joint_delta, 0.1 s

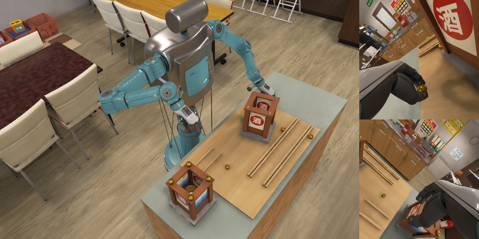R joints 111 89 -91 131 75 -74 44, 400 -361 1155, 0 0 -100, 100 0 0, 46, tips 15 16 124, 21 77 125, 4 77 125. L joints 23 47 -44 114 11 -79 72, 443 280 871, 0 0 -100, -93 -36 0, 16, tips 15 -29 124, 23 -59 125, 6 -62 125. Torso joints 380. Base. Camera 986 -939 2101, -52 45 -73, 73 68 -10

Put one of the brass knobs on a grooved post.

R500500500500500500500501t500500500i500500500m500500500 L546487514562532382503485t501481495i499509497m500509497 B500500500
